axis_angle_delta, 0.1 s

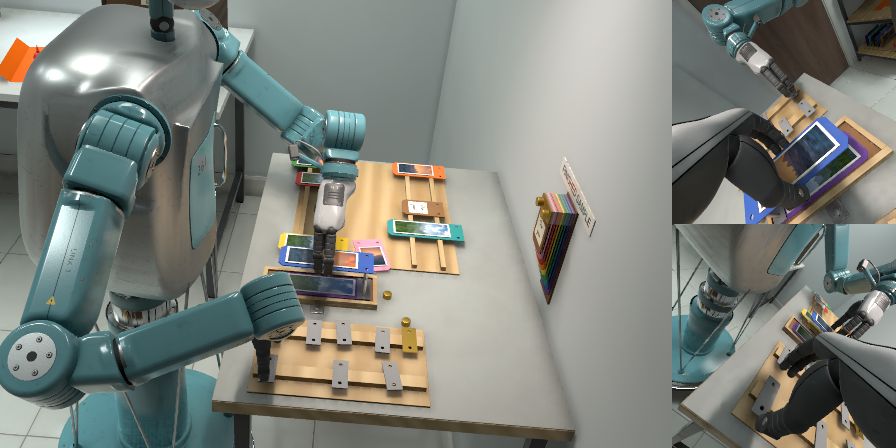R 302 -321 43, 0 2 -100, -1 100 2, 65, tips 15 6 124, 21 87 125, 4 87 125. L 371 -101 73, 0 0 -100, -1 100 0, 55, tips 15 -12 125, 21 -82 125, 4 -82 125. Base. Camera 390 -1080 808, 0 83 -56, 100 5 7

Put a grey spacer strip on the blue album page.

right position: 0.0 0.0 0.0; rotation: 0.98 0.02 -0.18 0.1; gripper: 6.5; thumb: 0.0 0.0 0.0; index: 0.0 0.1 0.0; middle: 0.0 0.0 0.0
left position: 0.1 -0.4 -0.6; rotation: -0.79 -0.62 -0.06 0.3; gripper: 4.1; thumb: 0.0 -0.4 0.0; index: 0.0 0.2 0.0; middle: 0.0 0.1 0.0
